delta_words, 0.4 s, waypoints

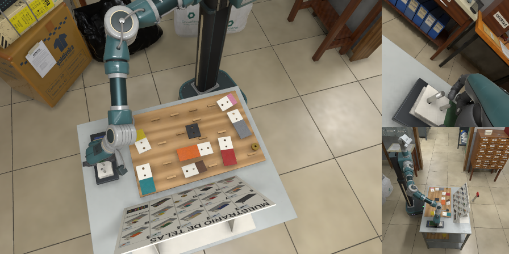R -287 914 285, -1 100 7, -97 1 -24, 28, tips 15 19 107, 16 77 108, 6 45 63, -10 43 56, -22 41 51. Base. Camera 946, 3 90 43, 100 -3 0

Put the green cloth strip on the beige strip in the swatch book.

R down 7 close 15t501509497i502487496m500500501r500500499l500500500 B500500500
